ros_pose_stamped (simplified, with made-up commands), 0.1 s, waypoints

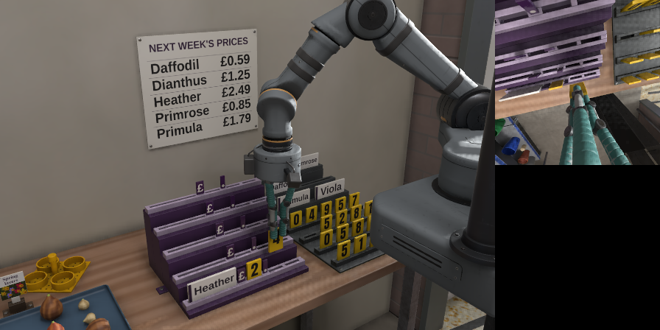R 382 211 122, 0 1 -100, 51 -86 0, 11. Base. Camera -351 717 623, 80 -48 -36, -52 -86 -2
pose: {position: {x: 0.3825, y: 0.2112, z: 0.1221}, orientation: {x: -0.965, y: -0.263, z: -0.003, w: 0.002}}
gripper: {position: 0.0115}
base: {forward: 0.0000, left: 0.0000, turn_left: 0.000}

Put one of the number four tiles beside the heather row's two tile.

pose: {position: {x: 0.3825, y: 0.2112, z: 0.1121}, orientation: {x: -0.965, y: -0.261, z: -0.004, w: 0.001}}
gripper: {position: 0.0000}
base: {forward: 0.0000, left: -0.0001, turn_left: 0.000}
